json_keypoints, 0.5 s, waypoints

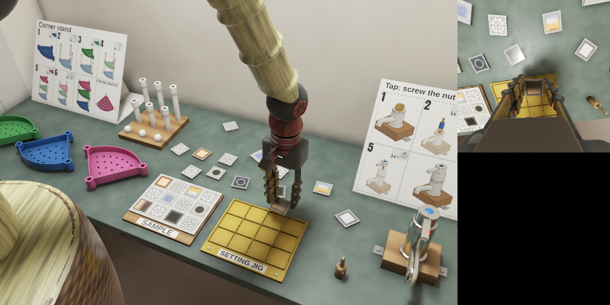R 383 -487 72, 1 -1 -100, -49 -87 0, 43. Camera -285 -439 773, 76 9 -64, 7 -100 -6
{"arm": {"points": [381.7, -486.3, 191.7, 398.1, -459.3, 71.7, 367.0, -514.6, 71.8]}}

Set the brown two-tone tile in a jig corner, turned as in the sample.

{"arm": {"points": [342.9, -411.6, 194.4, 372.0, -402.5, 74.6, 315.8, -420.9, 74.2]}}
